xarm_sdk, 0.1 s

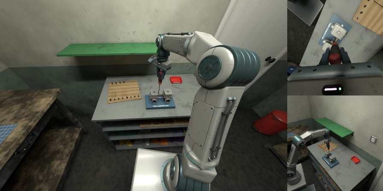R 569 118 288, 4 -4 -100, 67 74 -1, 31. Camera 3 160 673, 69 9 -72, 13 -99 0
arm.set_servo_cartesian([568.8, 118.2, 288.3, -179.7, 3.2, 137.9])
arm.set_gripper_position(242)

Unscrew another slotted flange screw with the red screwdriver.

arm.set_servo_cartesian([568.2, 114.6, 286.2, -179.9, 3.0, 166.8])
arm.set_gripper_position(175)
